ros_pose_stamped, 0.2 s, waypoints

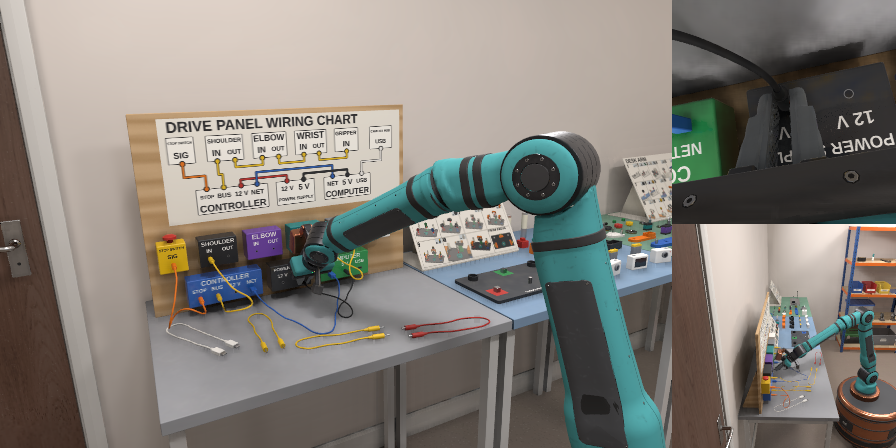R 780 408 59, 72 16 -67, -22 98 0, 11. Camera -416 562 517, 95 -20 -24, -22 -98 -4
pose: {position: {x: 0.7798, y: 0.4085, z: 0.0585}, orientation: {x: -0.101, y: 0.909, z: 0.043, w: 0.402}}
gripper: {position: 0.0108}

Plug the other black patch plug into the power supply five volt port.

pose: {position: {x: 0.7826, y: 0.4097, z: 0.0588}, orientation: {x: -0.101, y: 0.909, z: 0.044, w: 0.403}}
gripper: {position: 0.0003}
